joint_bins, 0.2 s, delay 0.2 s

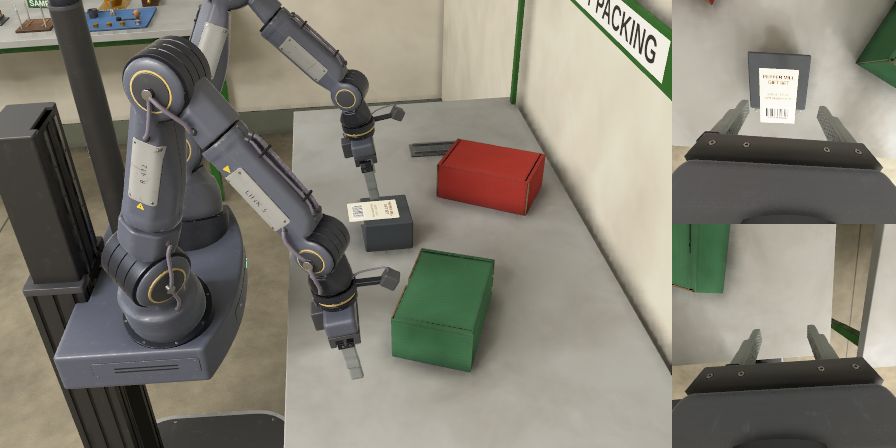R joints -40 23 -62 123 8 30 -25, 387 -296 162, 17 0 -98, 0 -100 0, 66. L joints -4 24 -8 112 -28 37 17, 455 242 162, 17 0 -98, 0 -100 0, 100. Torso joints 551. Base. Camera 376 -1132 986, 0 83 -56, 100 -3 -6

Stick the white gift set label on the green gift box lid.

134 139 141 115 132 137 125 60 137 121 128 140 140 109 135 138 128 128 128 128
